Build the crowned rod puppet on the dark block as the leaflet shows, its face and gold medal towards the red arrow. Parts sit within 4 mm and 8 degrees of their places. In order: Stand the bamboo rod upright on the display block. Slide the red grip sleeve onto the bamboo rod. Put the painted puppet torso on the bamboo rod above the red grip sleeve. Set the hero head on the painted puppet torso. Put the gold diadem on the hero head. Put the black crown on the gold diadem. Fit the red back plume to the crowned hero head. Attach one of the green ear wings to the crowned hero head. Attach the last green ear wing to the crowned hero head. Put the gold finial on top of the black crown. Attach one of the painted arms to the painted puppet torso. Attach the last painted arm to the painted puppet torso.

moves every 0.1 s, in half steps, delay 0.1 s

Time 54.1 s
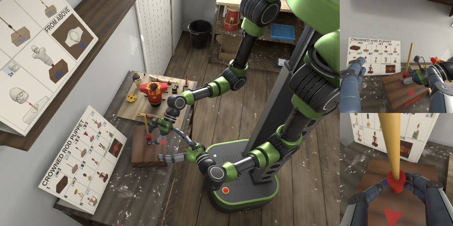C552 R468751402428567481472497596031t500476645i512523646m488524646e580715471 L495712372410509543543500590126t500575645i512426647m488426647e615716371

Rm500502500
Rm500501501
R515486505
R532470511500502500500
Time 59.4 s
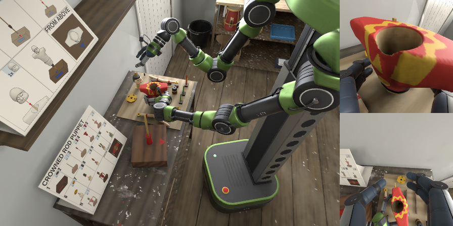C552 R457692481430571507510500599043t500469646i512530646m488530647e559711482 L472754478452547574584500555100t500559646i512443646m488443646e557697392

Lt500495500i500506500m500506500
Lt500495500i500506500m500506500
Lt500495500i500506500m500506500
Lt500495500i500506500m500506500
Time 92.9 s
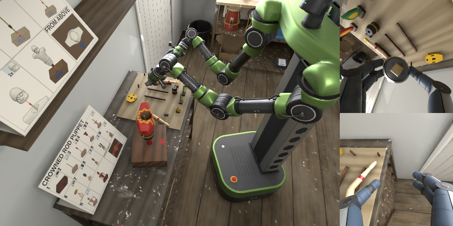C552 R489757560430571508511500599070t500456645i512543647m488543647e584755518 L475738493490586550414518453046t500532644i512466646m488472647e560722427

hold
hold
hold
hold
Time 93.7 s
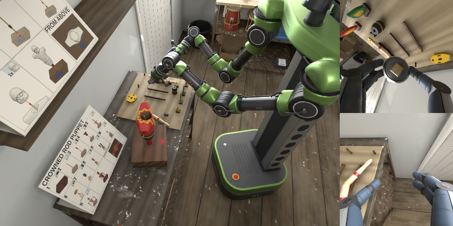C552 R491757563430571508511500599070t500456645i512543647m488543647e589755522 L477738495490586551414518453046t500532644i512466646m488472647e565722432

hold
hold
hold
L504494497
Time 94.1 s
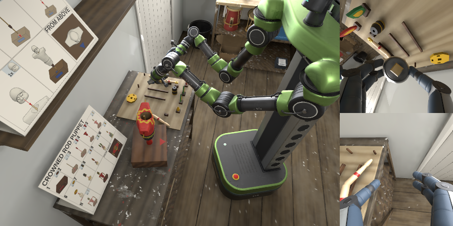C552 R491757562430571508511500599070t500456645i512543647m488543647e589755522 L477738495490586551414518453046t500532644i512466646m488472647e565722432

L501472489498500499500
L500446478495500497500
L498412468491500496500
L497392459487500494500
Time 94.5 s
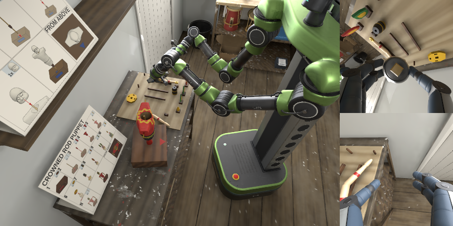C552 R491757563430571508511500599070t500456645i512543647m488543647e589755522 L477733493491587549414518452046t500532644i512466646m488472647e563721432

L497376454487500494500
L496372452486500493500
L497372450486500493500
L495374445483500494500
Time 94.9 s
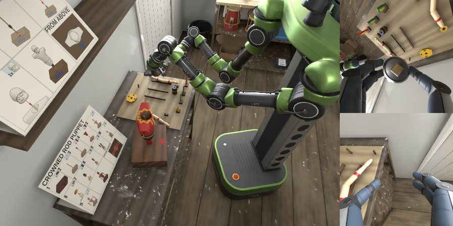C552 R491757563430571508511500599070t500456645i512543647m488543647e589755522 L476711485494591542415517451046t500532644i512466646m488472647e556709434

L495384431479500492500
L493394417474500490500
L490414400469500485500
L489434388466500484500
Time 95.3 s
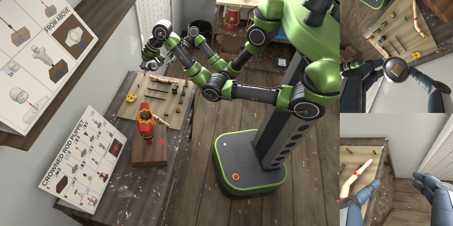C552 R491757563430571508511500599070t500456645i512543647m488543647e589755522 L474692472499596529416515449046t500532644i512466646m488472647e549694434

L488452377464500483500
L487464374461500484500
L486470371459500483500
L488472371459500483500
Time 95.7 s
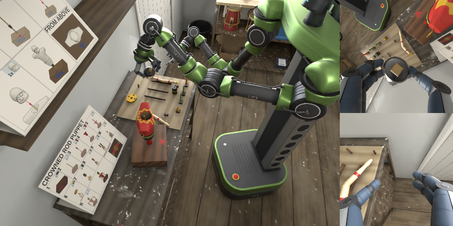C552 R491757562430571508511500599070t500456645i512543647m488543647e589755522 L472684453509599510417513446046t500532644i512466646m488472647e544681429

L488472371459500483500
L488472371459500483500
L486472371461500484500
L487474374461500484500t500478494m500522493
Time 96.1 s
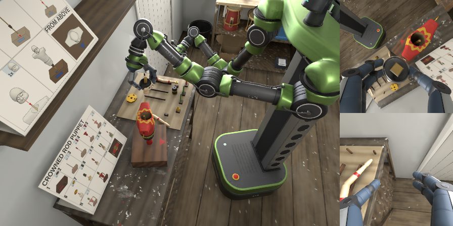C552 R491757563430571508511500599070t500456645i512543647m488543647e589755522 L470679426521596483418508443046t500532644i512466646m488472647e540673423

L490480382463500485500
L492488396468500487500
L495508427477500492500
L497526459486500496500
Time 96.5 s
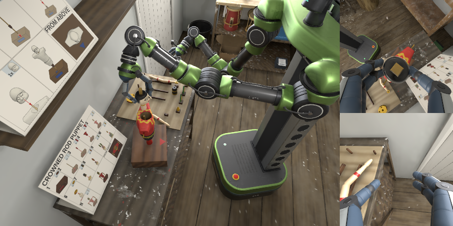C552 R491757562430571508511500599070t500456645i512543647m488543647e589755522 L467676406530588464419503441046t500532644i512466646m488472647e538668417

L501526483
hold
hold
hold
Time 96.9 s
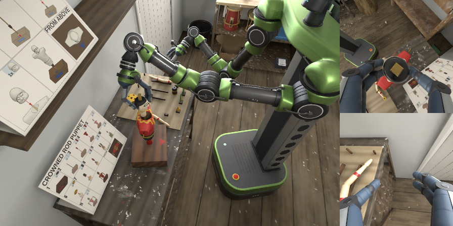C552 R491757563430571508511500599070t500456645i512543647m488543647e589755522 L467679402531586460419502441046t500532644i512466646m488472647e538672415

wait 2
L504500500
hold
L504500500
L504504500
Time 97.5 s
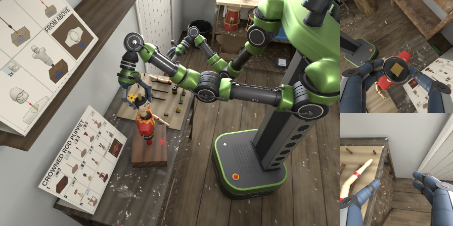C552 R491757563430571508511500599070t500456645i512543647m488543647e589755522 L467679402531586460419502441046t500532644i512466646m488472647e538672415

L503506499
L503508499
L504508497
L504510497
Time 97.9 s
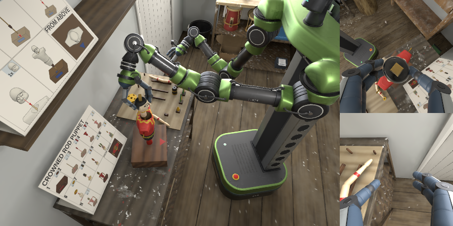C552 R491757563430571508511500599070t500456645i512543647m488543647e589755522 L467681403531586460419502441046t500532644i512466646m488472647e538673416

L504508497
L504508497
L505508498
L505510498
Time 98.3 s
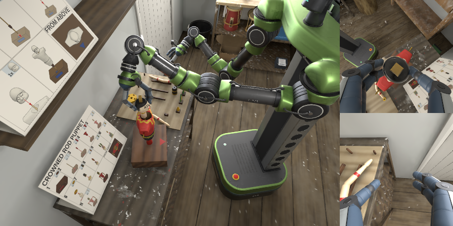C552 R491757563430571508511500599070t500456645i512543647m488543647e589755522 L467682403531586460419502441046t500532644i512466646m488472647e538675415

L503510499
L503510499
L504510497
L504512497
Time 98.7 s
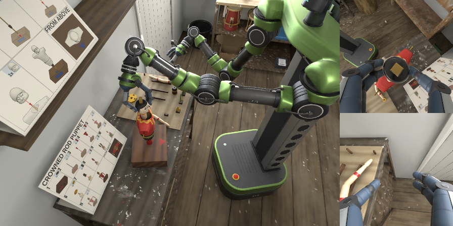C552 R491757563430571508511500599070t500456645i512543647m488543647e589755522 L467684403531586460419502441046t500532644i512466646m488472647e538677415

L504512497
L504512497
L504510497
L503510499
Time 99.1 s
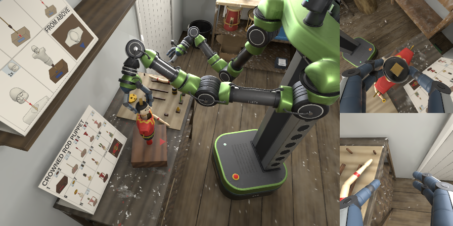C552 R491757563430571508511500599070t500456645i512543647m488543647e589755522 L467687403531586460419502441046t500532644i512466646m488472647e538679415

L503510499
L503512499
L504510497
hold
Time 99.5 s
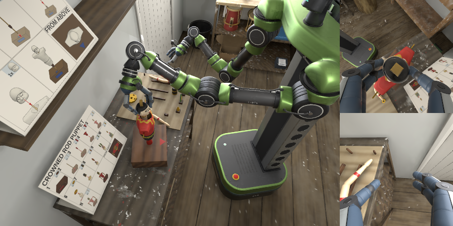C552 R491757563430571508511500599070t500456645i512543647m488543647e589755522 L467689403531586460419502441046t500532644i512466646m488472647e539680415

hold
L504498497
hold
hold
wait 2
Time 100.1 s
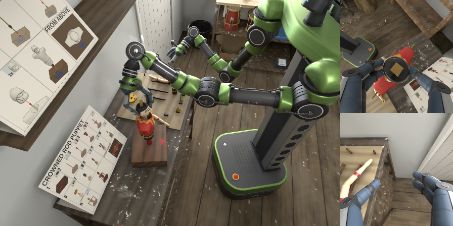C552 R491757563430571508511500599070t500456645i512543647m488543647e589755522 L467689403531586460419502441046t500532644i512466646m488472647e539680415

hold
Lt500483497i500515497m500517495
Lt500494499i500505499m500506499
Lt500501500i500499500m500499500
Lt500502500i500498500m500498500
Lt500503500i500497500m500497500
Lt500503500i500496500m500496500
Lt500509500i500491500m500488500
Lt500507500i500494500
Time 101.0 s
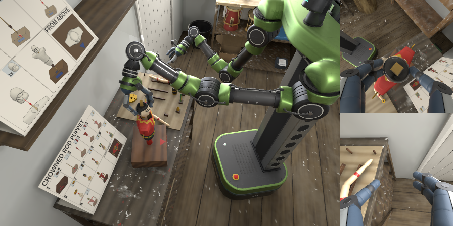C552 R491757563430571508511500599070t500456645i512543647m488543647e589755522 L467689403531586460419502441053t500536645i512463646m488469647e539680415

Li500497500
hold
R498496499502498501500t500499500i500501500m500502500 L503496499t500501501
R483494499511492505500 L496478509
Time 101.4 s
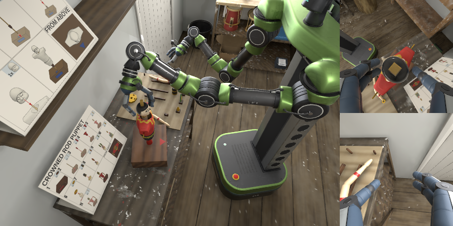C552 R491757563430571508511500599070t500456645i512543647m488543647e589755522 L467689403531586460419502441068t500543645i512458646m488459647e539680415

R463492498523486511500 L490458522
R440488496536478517500i500501500 L491446538497504501500
R423484494547470522500 L500450551495508502500
R414480490552464525500 L519472553495512502500
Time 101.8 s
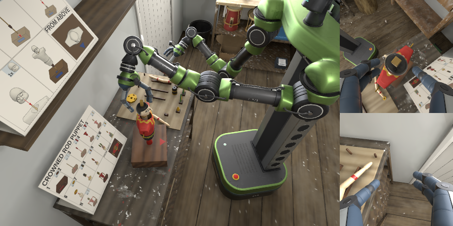C552 R485756562426566511504489599072t500455645i512544647m488544647e586754523 L465684406531586459419502442069t500544646i512458646m488458647e538671417

R411480487554462526500 L535494548495514502500
R415478479555462524500 L546512542496514503500
R418478472555460524500 L548518538497512505500
R422478463554458521500 L537526540509498518500
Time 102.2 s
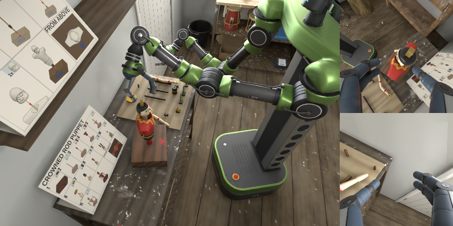C552 R469753561414550511487456589072t500455645i512544647m488544647e579752524 L469681415526585454414499448069t500544646i512458646m488458647e541677424

R427480459554458521500 L520534541525484532500
R432484452553456519500 L498534537538472542500
R435484447553456519500 L481530531540468546500
R439486442552454516500 L472522527543464545500
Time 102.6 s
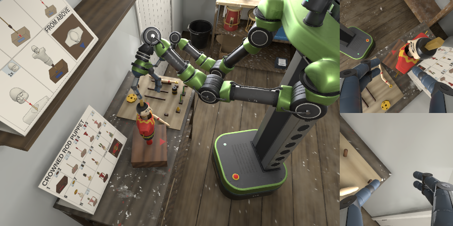C552 R455749554406535502474428564072t500455645i512544647m488544647e572749524 L473687423514593466418491443069t500544646i512458646m488458647e544689426

R442488439552454516500 L470516526544464543500
R449492436551452513500 L468508525546462544500
R452494433551452513500 L469504523546462542500
R458498429550452511500 L470496521546462542500
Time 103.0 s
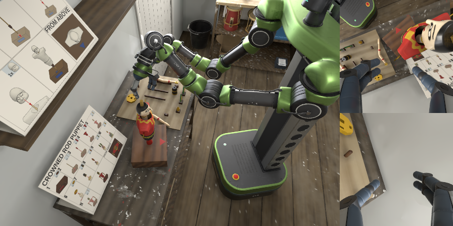C552 R444747543405528484469409529072t500455645i512544647m488544647e565745522 L467691429491599492437488423069t500544646i512458646m488458647e544694423

R463500429550450511500 L469492519547464540500
R467502429550450511500 L470486517550464539500
R469504430549450508500 L472480513551462537500
R474508428549450508500 L475476510551462537500
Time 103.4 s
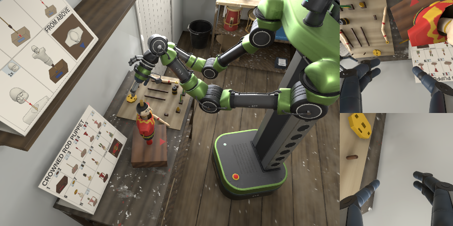C552 R437748531410529467471404494072t500455645i512544647m488544647e558742520 L461690433468594513455497411069t500544646i512458646m488458647e545699420

R480510431550448506500 L475470506550462535500
R483512432548448505500 L479468501551462533500
R486512436549448503500 L482462496553462532500
R490514438547448503500 L486462491553462532500
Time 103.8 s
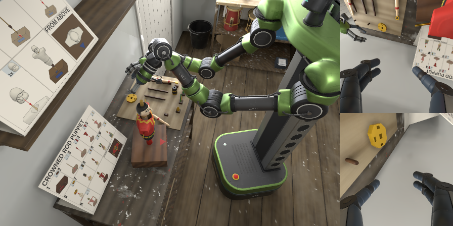C552 R433750518422538450484411458072t500455645i512544647m488544647e552738516 L455685435443577529476519405069t500544646i512458646m488458647e546704418

R494516442547448503500 L488458488554462530500
R496516443547448503500 L491458482555464528500
R498516448548448501500 L495456478558464527500
R501514452549448499500 L500456471558464527500
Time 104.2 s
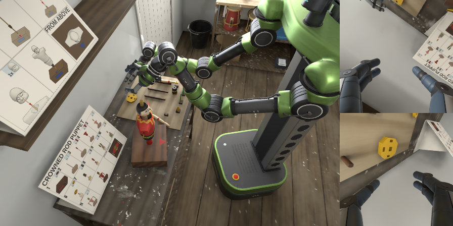C552 R431754506442555440507430429072t500455645i512544647m488544647e547734512 L451677434421550535493550414069t500544646i512458646m488458647e548709415

R502516454549448499500 L506456469559464526500
R504514460547448498500 L508458464558464523500
R504512464548448496500 L513460459559464521500
R504508469548448496500 L518464458561466520500
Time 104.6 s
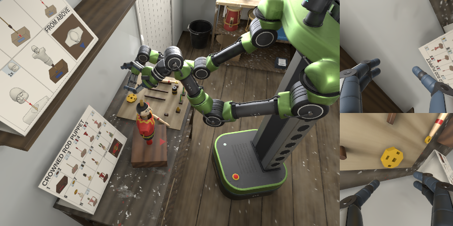C552 R431758498462573443532453418072t500455645i512544647m488544647e542729507 L451669429407524529500577436069t500544646i512458646m488458647e550714412

R505506471549448495500 L521466455561466520500
R505502476549448495500 L525470452562466518500
R506500478549448495500 L529474449563468517500
R504496482550450493500 L534478447564468515500
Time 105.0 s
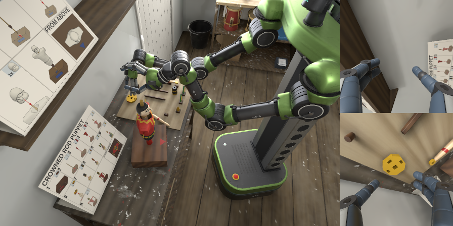C552 R432760493481589459558476422072t500455645i512544647m488544647e538725501 L454663421401504513500595469069t500544646i512458646m488458647e552718409

R503494484548450492500 L538484447564470515500
R502492486548450492500 L542488449565470513500
R502498490544454492500 L544494450566470511500
R502514492534466494500 L546498451566472509500
